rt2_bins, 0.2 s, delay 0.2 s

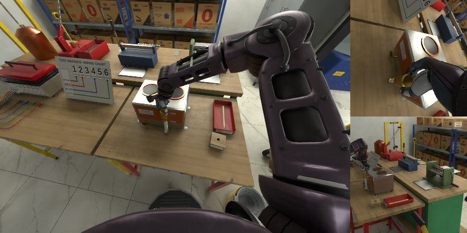R 483 44 229, -27 -16 -95, 82 49 -31, 29, tips 12 18 104, 20 60 105, 5 60 105, -8 36 47, -19 35 43. Base. Camera 126 -3 651, 61 -1 -79, -2 -100 0

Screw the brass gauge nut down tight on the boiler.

0 127 127 128 127 129 37 211 128 128 128 128 128 128 128 127 128 128 128 128 128 128 128 128 128 128
